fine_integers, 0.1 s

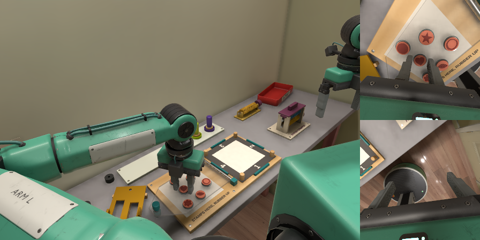R 465 -274 178, 0 0 -100, 0 -100 0, 110. L 450 197 37, 0 0 -100, -58 -81 0, 32. Camera 2 282 518, 84 -17 -51, -24 -97 -7
46471,-27400,17754,-31412,7,29,11000,44992,19671,3716,-29894,9600,3,3184

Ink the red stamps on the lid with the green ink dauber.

46484,-27405,17740,-31414,9,17,11000,45134,19557,4872,-29916,9533,14,3184
